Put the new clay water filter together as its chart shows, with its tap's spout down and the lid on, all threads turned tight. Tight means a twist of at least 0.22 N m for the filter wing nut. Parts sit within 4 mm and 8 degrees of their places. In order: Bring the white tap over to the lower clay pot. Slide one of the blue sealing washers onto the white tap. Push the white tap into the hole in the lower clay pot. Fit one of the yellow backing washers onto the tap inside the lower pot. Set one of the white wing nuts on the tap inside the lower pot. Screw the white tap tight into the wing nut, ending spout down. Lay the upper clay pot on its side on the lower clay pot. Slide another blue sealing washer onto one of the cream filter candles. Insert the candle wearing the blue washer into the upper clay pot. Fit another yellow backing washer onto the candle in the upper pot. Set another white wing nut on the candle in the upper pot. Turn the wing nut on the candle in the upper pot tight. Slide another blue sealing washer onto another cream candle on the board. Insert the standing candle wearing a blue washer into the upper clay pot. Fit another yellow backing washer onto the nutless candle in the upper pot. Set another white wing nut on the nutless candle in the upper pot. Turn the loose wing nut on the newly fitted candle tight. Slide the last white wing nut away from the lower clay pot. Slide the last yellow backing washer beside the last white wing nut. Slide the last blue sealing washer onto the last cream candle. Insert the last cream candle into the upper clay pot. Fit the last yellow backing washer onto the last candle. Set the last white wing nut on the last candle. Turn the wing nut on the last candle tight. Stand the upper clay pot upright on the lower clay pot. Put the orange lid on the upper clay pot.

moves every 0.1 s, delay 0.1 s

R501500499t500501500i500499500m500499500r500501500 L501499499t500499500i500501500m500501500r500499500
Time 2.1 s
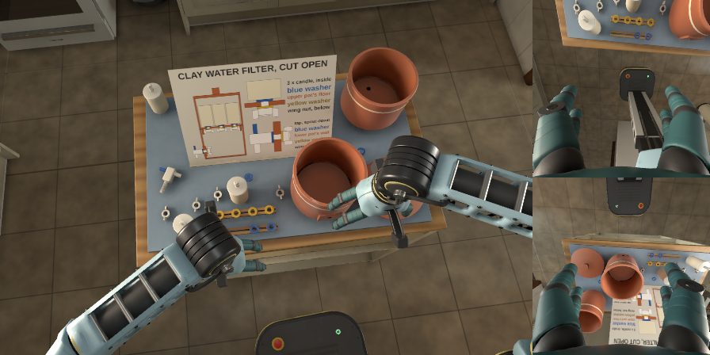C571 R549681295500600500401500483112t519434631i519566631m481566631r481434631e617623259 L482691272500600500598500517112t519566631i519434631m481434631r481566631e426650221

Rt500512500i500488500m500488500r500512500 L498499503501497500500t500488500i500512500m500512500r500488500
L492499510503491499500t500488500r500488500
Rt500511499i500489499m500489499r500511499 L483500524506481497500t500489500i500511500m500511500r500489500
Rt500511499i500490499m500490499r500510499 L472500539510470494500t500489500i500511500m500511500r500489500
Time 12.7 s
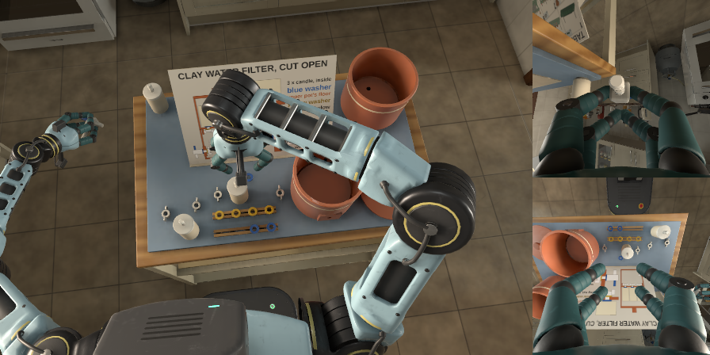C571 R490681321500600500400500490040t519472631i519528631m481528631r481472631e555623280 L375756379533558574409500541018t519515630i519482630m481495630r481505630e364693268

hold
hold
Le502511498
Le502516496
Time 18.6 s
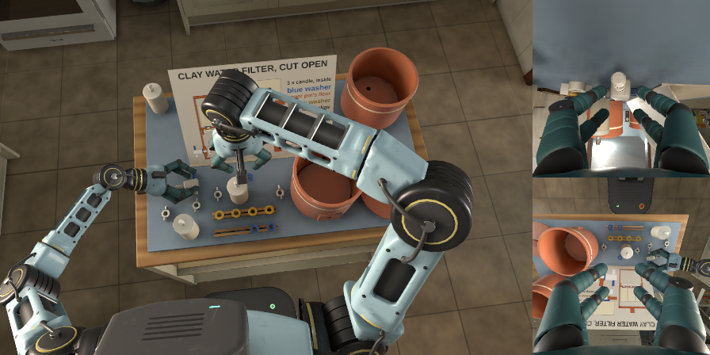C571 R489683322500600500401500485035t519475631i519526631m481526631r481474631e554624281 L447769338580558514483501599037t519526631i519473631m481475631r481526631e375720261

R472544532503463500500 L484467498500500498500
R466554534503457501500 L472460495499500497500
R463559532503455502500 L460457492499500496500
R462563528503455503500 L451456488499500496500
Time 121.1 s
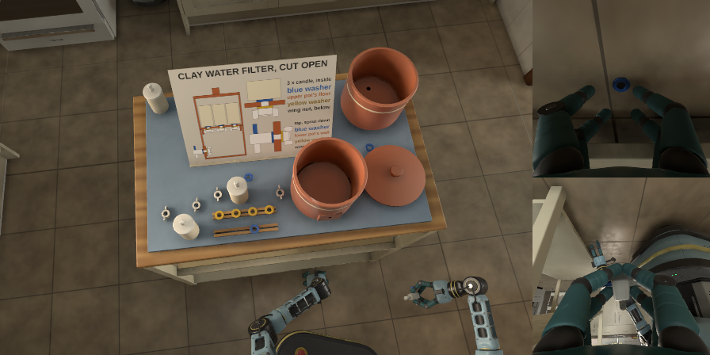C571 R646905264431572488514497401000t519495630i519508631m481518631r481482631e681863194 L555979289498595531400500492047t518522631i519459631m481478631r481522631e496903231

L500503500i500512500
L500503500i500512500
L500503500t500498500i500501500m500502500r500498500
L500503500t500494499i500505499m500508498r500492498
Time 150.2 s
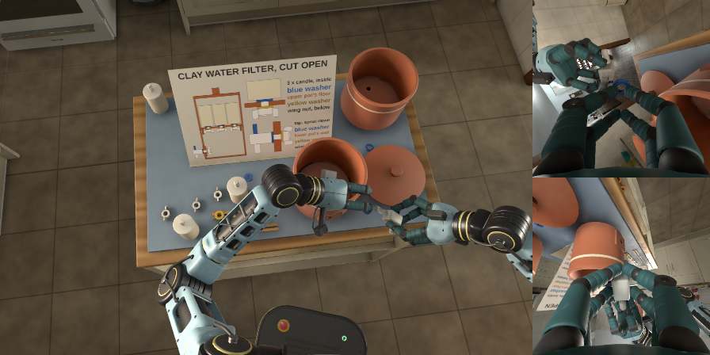C571 R576723299435572524463497407000t519495630i519508630m481518631r481482631e660694226 L556717310586551501450582528007t519512630i519489630m481493630r481505630e457719261

B507507499
B507507499
B507508500
B508508500
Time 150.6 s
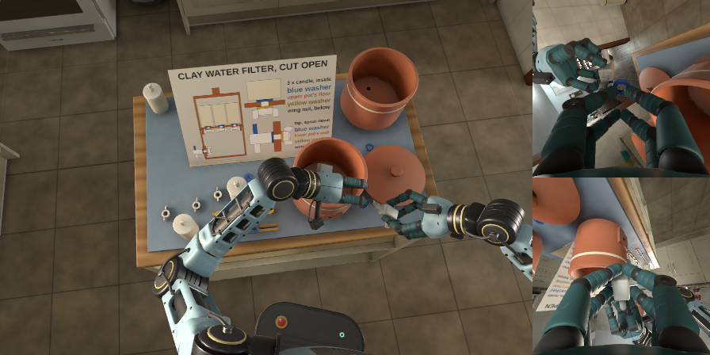C571 R574723303435572524462497407000t519495630i519508630m481518631r481482631e658694229 L554717313586551501451582528007t519512630i519489630m481493630r481505630e455719264

B508507500
B508507500
B507507500
B506506500
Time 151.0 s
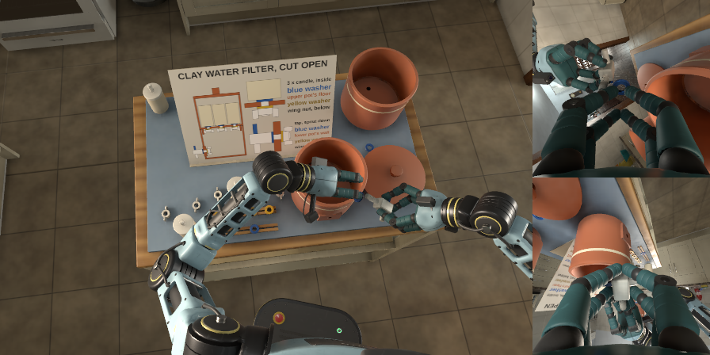C571 R571723306435572524462497407000t519495630i519508630m481518631r481482631e655694233 L551717317586551501450582528007t519512630i519489630m481493630r481505630e453719268

B505505500
B504504500
B503503500
hold
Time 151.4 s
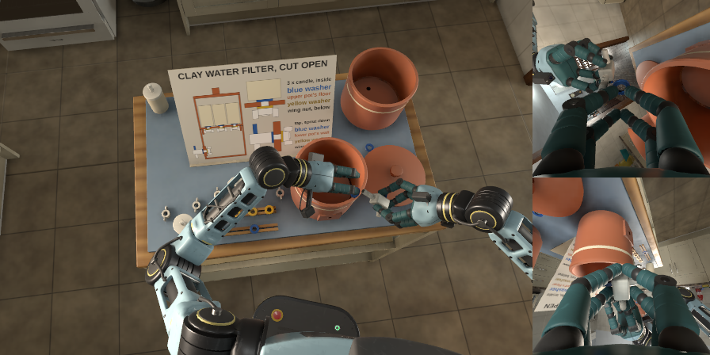C571 R570723309435572524462497407000t519495630i519508630m481518631r481482631e654694236 L550717319586551501451582528007t519512630i519489630m481493630r481505630e451719271

B501501500
B502501500
B503503500
B505505500
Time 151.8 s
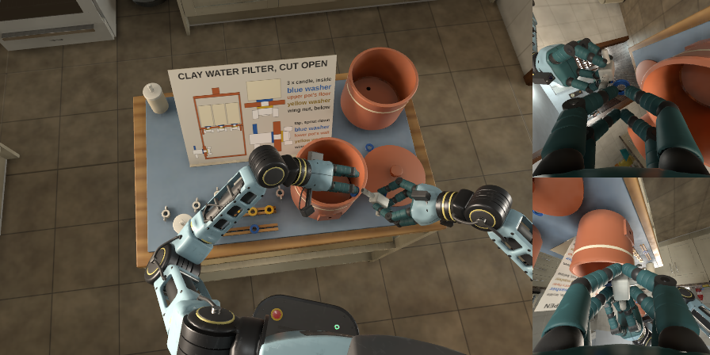C571 R569723309435572524462497407000t519495630i519508630m481518631r481482631e653694237 L550717320586551501450582528007t519512630i519489630m481493630r481505630e451719271

B506506499
B506506499
Ri500496499 B506506500
B505505500
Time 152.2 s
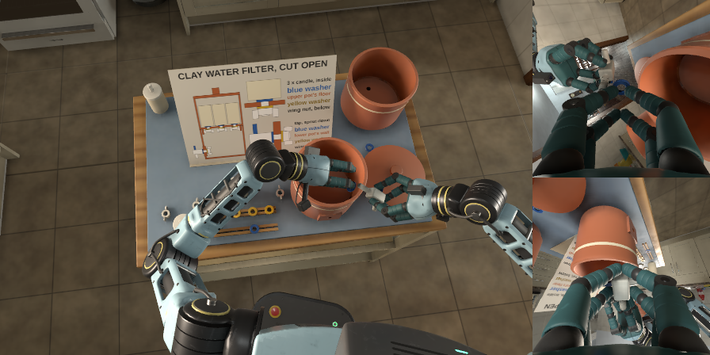C571 R567723312435572524462497407000t519495630i519508630m481518631r481482631e651694239 L548717323586551501451582528007t519512630i519489630m481493630r481505630e449719274

hold
hold
hold
hold
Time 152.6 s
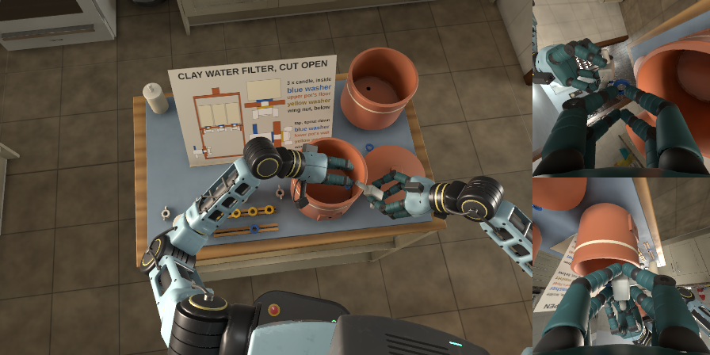C571 R567723313435572524462497407000t519495630i519508631m481518631r481482631e650694241 L547717324586551501451582528007t519512630i519489630m481493630r481505630e448719276

R504507500 L501497501
R508515501 L502495503
R512521500 L507495502500499500500
R513522499500499500500 L511497500
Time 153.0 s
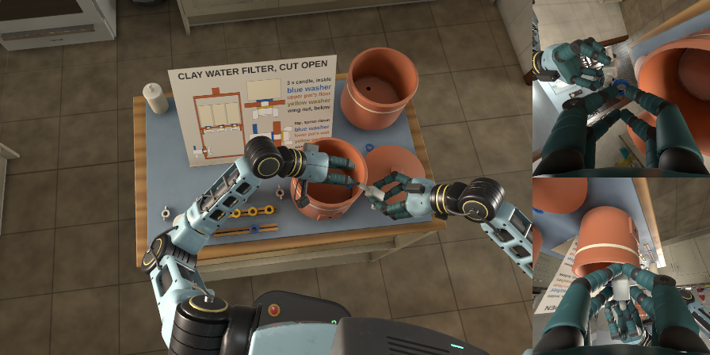C571 R568726313435572524462497407000t519495630i519508631m481518631r481482631e651694240 L548716325586551501451582528007t519512630i519489630m481493630r481505630e449719276

R510516499 L513501498
L510503498
L506503498
hold
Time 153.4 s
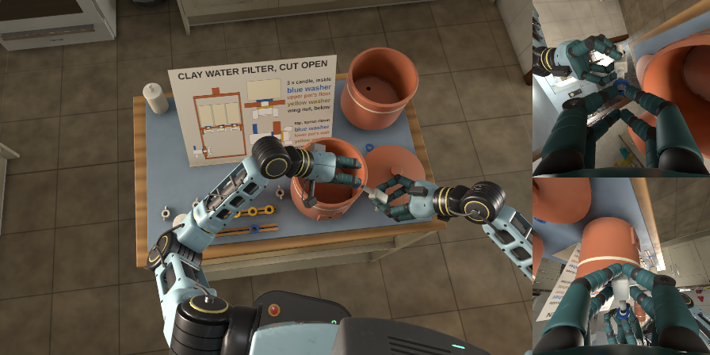C571 R572731313434571524463497407000t519495630i519508631m481518631r481482631e651695237 L551717325586552501450582528007t519512630i519489630m481493630r481505630e451719278

hold
L500500498
hold
hold
L502501498
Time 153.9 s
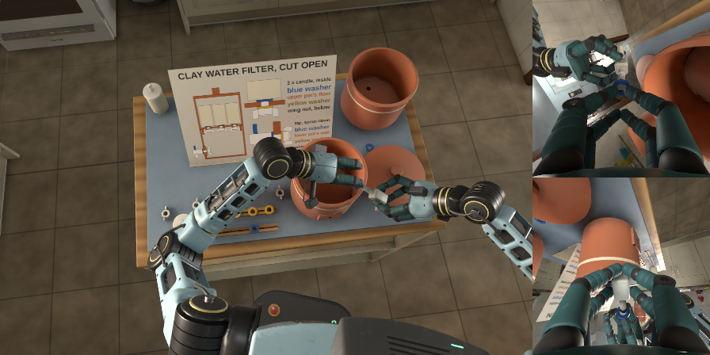C571 R571731313434572524463497407000t519495630i519508631m481518631r481482631e651695237 L552717324586551501450582528007t519512630i519489630m481493630r481505630e452720278

L504503498
L507505497
L509507495
L509506495
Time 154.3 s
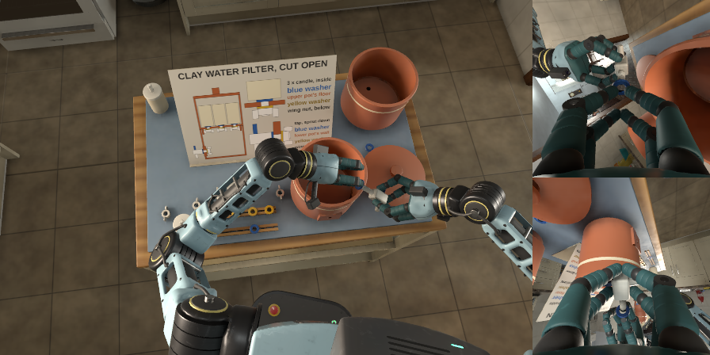C571 R571731313434572524463497407000t519495630i519508631m481518631r481482631e651695237 L553718324586551502450582528007t519512630i519489630m481493630r481505630e452720277

L508505496
L505503497
hold
hold
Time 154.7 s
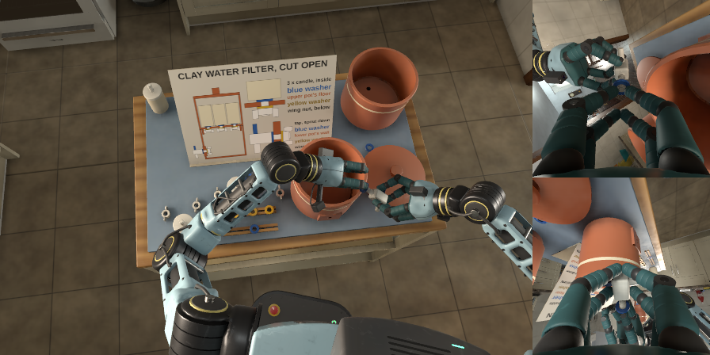C571 R571731313434572524463497407000t519495630i519508631m481518631r481482631e651695237 L556720323586551501450582528007t519512630i519489630m481493630r481505630e454721277

Ri500497498
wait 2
Ri500497499 Lt500497499i500505498m500506497r500494497
Lt499500500i500501499m500500499r500501499
Lt500503500i500497500m500493500r500508500
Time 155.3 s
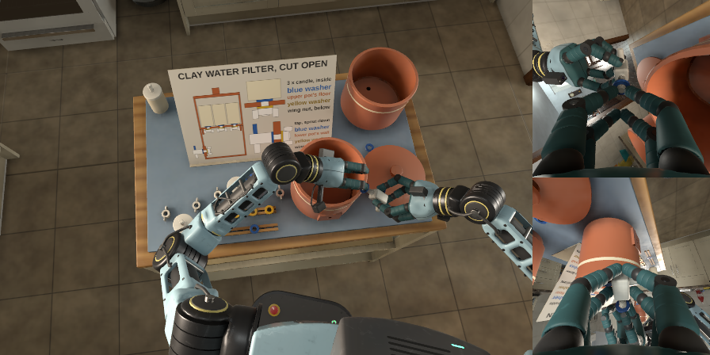C571 R572731313434572524463497407000t519495630i519508630m481518631r481482631e651695237 L556720323586551501450582528007t519512630i519489630m481493630r481505630e454721277

Lt500504501i500495501m500491501r500510501
Lt500504501
hold
L500500499
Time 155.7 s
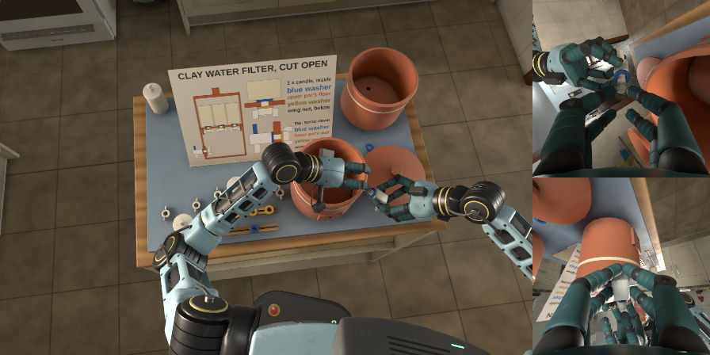C571 R571731313434572524463497407000t519495630i519508630m481518631r481482631e651695237 L556720323586551501450582528015t518516631i519485631m481485631r481514631e454721277

hold
Ri500496499 L501501499r500501500
L503502498
L504502497
L503502497
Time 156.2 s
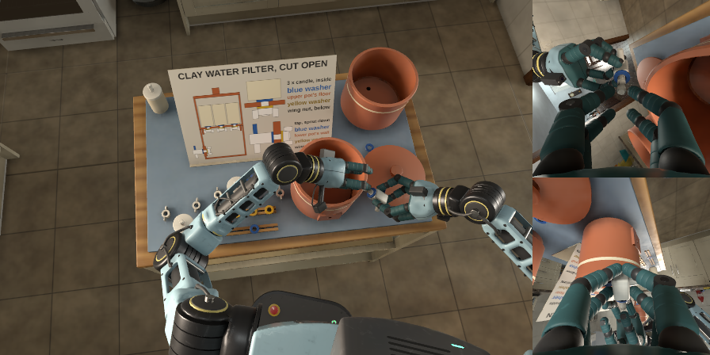C571 R571731313434572524463497407000t519495630i519508631m481518631r481482631e651695237 L557721323586551501450582528016t518516631i519484631m481484631r481516631e454721277

L497498500
L487490504
L479484507
L477483507
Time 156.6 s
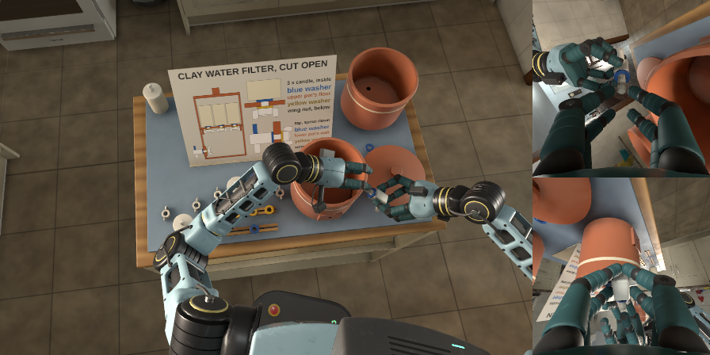C571 R572731313434572524463497407000t519495630i519508631m481518631r481482631e651695237 L556720323586552502450582528016t518516631i519484631m481484631r481516631e454721277

L481486505
hold
hold
hold
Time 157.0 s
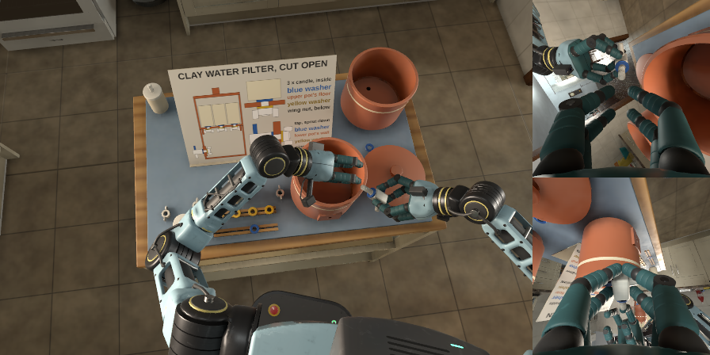C571 R571731313434572524463497407000t519495630i519508631m481518631r481482631e651695237 L550716325586551502450582528016t518516631i519484631m481484631r481516631e451719278

hold
R497501492497504499500 Lt500506500i500494500m500494500r500506500
R494503484493508498500
R489508469486515496500
R484513457480522495500
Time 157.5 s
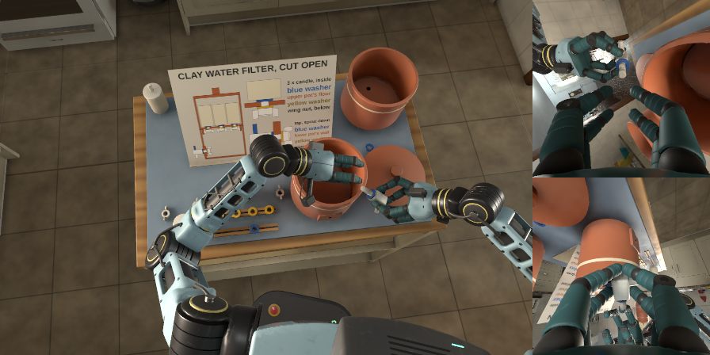C571 R571731312436573524460495408000t519495630i519508631m481518631r481482631e651695237 L550716325586551501450582528024t518520631i519480631m481480631r481520631e450719278

R477521451476529494500
R472530453474533493500
R467540460474536492500
R464548468475538492500 L498499501500499501500
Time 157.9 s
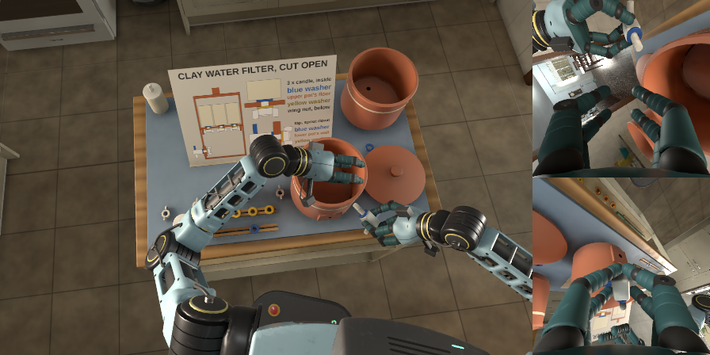C571 R565738298447582522436478426000t519495630i519508631m481518631r481482631e651696235 L550716325586551501450582528028t518522631i519478631m481478631r481522631e450719278

R462553474477539491500 L493499506501498503500
R462553477479539491500 L485499513502496507500
R466546483484534491500 L471498524503492514500
R472537489488528493500 L458498532505487520500
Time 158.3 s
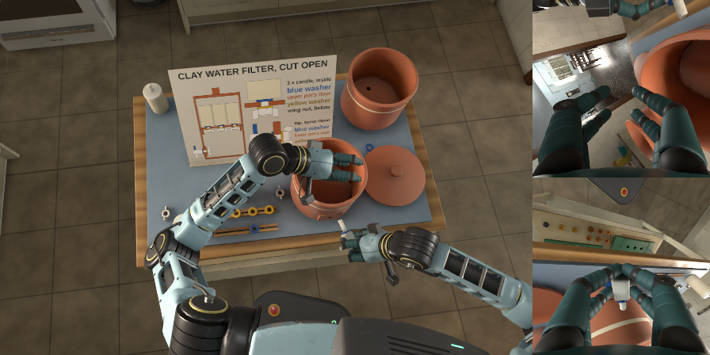C571 R554754289464592517411471466000t519495630i519508631m481518631r481482631e640710241 L548716327584554503447580528028t518522631i519478631m481478631r481522631e450718279

R482524496493519495500 L445497531507484524500
R490513501 L437497522509482526500
R496505502498504499500 L431499507510481527500
Ri500497498 L430504493511480527500e459477483
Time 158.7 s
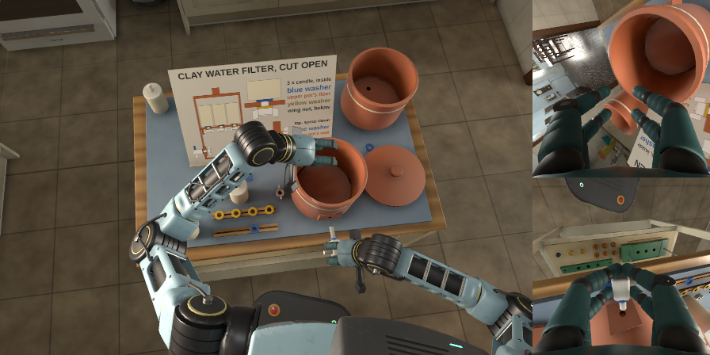C571 R547764287474595515403475493000t519495630i519508631m481518631r481482631e629718244 L533716337568571519427564523028t518522631i519478631m481478631r481522631e443710282

L439517481513480527500
L451533474514480526500
Ri500497499 L466550468516480525500
L477562465517480524500
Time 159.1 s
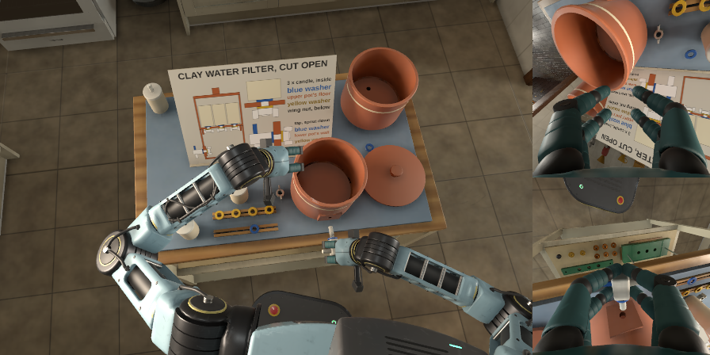C571 R546765287474596514403475494000t519495630i519508630m481518631r481482631e628718244 L512720334538582542408537511028t518522631i519478631m481478631r481522631e430704275

L484569463519481522500
L487570462521482521500
L491567467520484518500
L496561473519487515500
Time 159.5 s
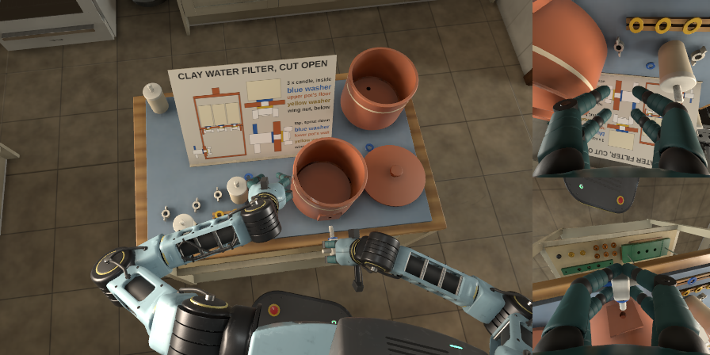C571 R547765287474596514403475494000t519495630i519508630m481518631r481482631e628718244 L504742325506578563401512495028t518522631i519478631m481478631r481522631e428709266

L501548484514491510500
L504533492509495507500
L505518497
hold
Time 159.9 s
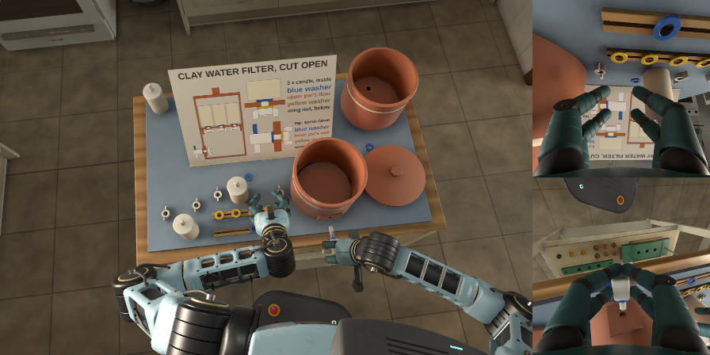C571 R547765287474596514403475494000t519495630i519508630m481518631r481482631e628718244 L502758319488565575401501484028t518522631i519478631m481478631r481522631e435718259

hold
Ri500496499
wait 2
L500504499
L500509499500499500500
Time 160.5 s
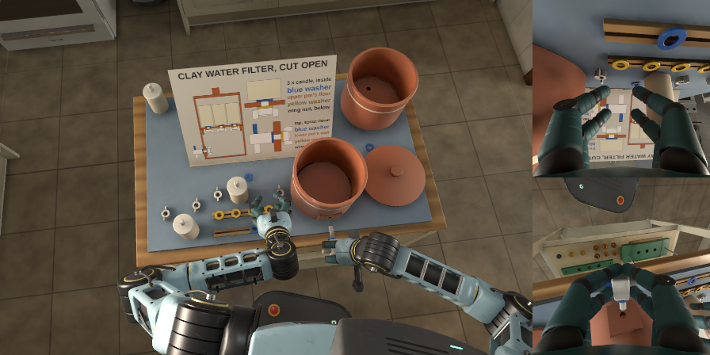C571 R547765287474596514403475494000t519495630i519508631m481518631r481482631e628718244 L503760319487564576401500483028t518522631i519478631m481478631r481522631e436720259

L500517499
L501521498500499499500
L501520498
L501516498
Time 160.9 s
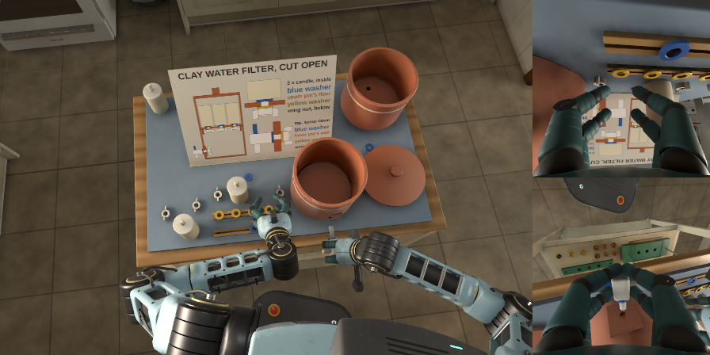C571 R547765287474596514403475494000t519495630i519508631m481518631r481482631e628718244 L503764319486564575402500482028t518522631i519478631m481478631r481522631e437721258

L500510498
hold
L500502499
hold
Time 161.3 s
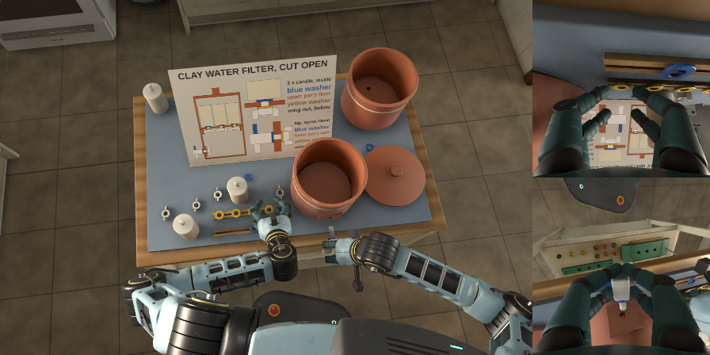C571 R547765287474596514403475494000t519495630i519508631m481518631r481482631e628718244 L503769319487564575402500482028t518522631i519478631m481478631r481522631e438721257

hold
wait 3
R500499501501501500500
R500499504502502501500 Lt501500500
R500499506
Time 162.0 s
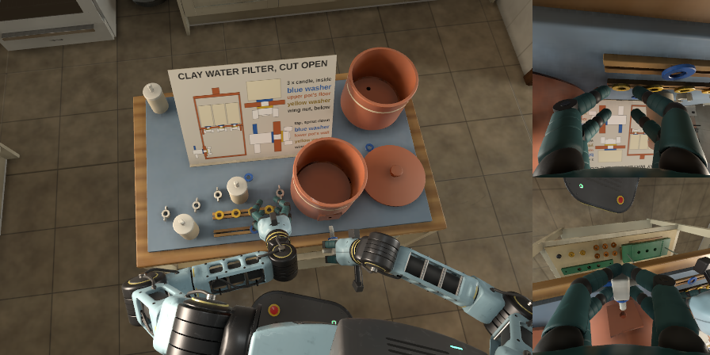C571 R547765288474596515403475495000t519495630i519508631m481518631r481482631e628718244 L503769319487564575402500482028t518522631i519478631m481478631r481522631e438721257

R500500507
R499500507
R499499507i500497498
R499499507
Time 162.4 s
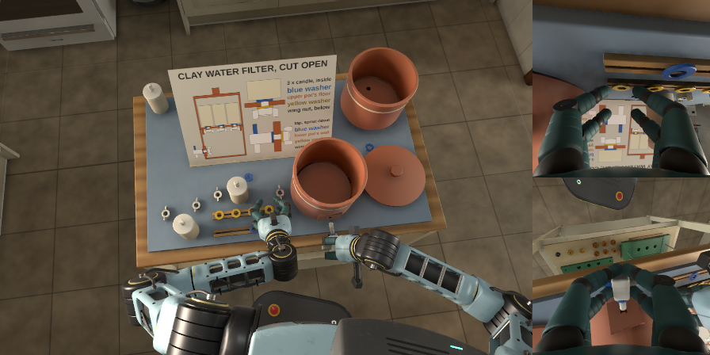C571 R546765290474595516404474496000t519495630i519508631m481518631r481482631e628718245 L503769319487564575402500482028t519522631i519478631m481478631r481522631e438721257

R499499507
R499499507
R499499507
R500499507
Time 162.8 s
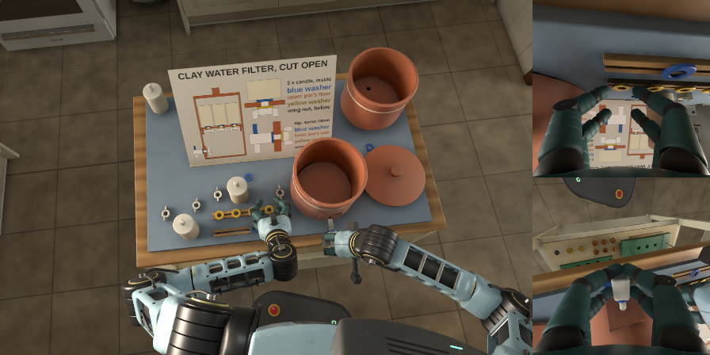C571 R546765293474595516404474495000t519495630i519508630m481518631r481482631e627718246 L503769319487564575402500482028t519522631i519478631m481478631r481522631e438721257

R500500507
R500500506
R499500506
R499499506 Lt500499500
